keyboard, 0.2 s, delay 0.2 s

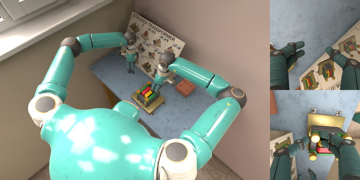R 84 801 517, -11 99 0, -62 -7 -78, 26, tips 0 -22 145, 12 21 147, -12 21 146. L -61 839 710, 0 100 0, 20 0 98, 49, tips 0 34 146, 12 -32 147, -12 -32 147. Base. Camera 916, -5 84 54, 100 6 0

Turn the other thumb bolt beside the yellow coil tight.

R> a1 r1 i3 q25
